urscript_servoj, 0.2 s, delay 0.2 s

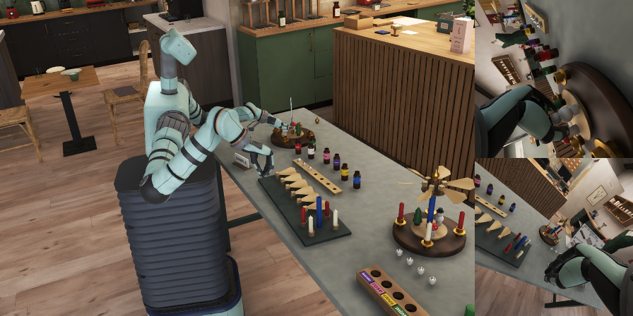R joints -20 75 67 110 125 -115 45, 320 -545 311, 0 1 -100, 100 -8 0, 0, tips 12 36 104, 18 44 105, 3 41 105. L joints 17 43 -15 116 27 -62 -12, 546 300 71, 64 52 -57, -63 78 0, 21, tips 13 -16 104, 13 -63 105, 6 -36 62. Torso joints 228. Base. Camera 190 -1647 928, 5 89 -45, 99 -10 -10
servoj([-0.3470, 1.3091, 1.1725, 1.9203, 2.1824, -2.0123, 0.7889]) # right
rq_move(255) # right
set_thumb([0.012, 0.036, 0.104]) # right
set_index([0.018, 0.044, 0.105]) # right
set_middle([0.003, 0.041, 0.105]) # right
servoj([0.3004, 0.7426, -0.2689, 2.0307, 0.4730, -1.0906, -0.2125]) # left
rq_move(189) # left
set_thumb([0.013, -0.016, 0.104]) # left
set_index([0.013, -0.063, 0.105]) # left
set_middle([0.006, -0.036, 0.062]) # left
set_torso([0.228])
set_base([0.000, 0.000, 0.0000])

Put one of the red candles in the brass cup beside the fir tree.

set_thumb([0.013, 0.040, 0.103]) # right
set_index([0.018, 0.042, 0.104]) # right
set_middle([0.003, 0.040, 0.104]) # right
servoj([0.2892, 0.7338, -0.2638, 2.0905, 0.4805, -1.1536, -0.1881]) # left
rq_move(187) # left
set_middle([0.006, -0.036, 0.061]) # left
set_base([0.000, 0.000, 0.0001])
